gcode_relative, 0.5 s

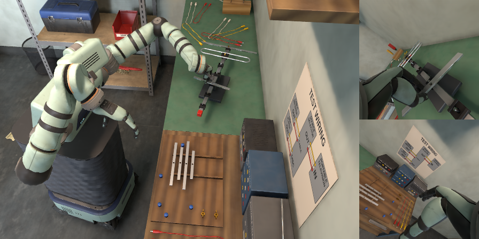R 483 -265 455, 0 0 -100, 100 0 0, 81, tips 13 -10 103, 18 89 104, 3 90 105. L 600 366 132, 1 3 -100, -18 -98 -3, 7, tips 13 -28 104, 16 -47 105, 4 -47 105. Base. Camera 814 -737 1134, -20 62 -76, 95 30 -1

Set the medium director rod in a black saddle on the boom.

T1 G91 G1 X0.5 Y0.1 Z-0.5
T2 G91 G1 X-3.7 Y20.6 Z-6.6 A0.0 B-0.4 C3.7 S0.0
T2 M100 (thumb) -1.1 -0.5 0.8
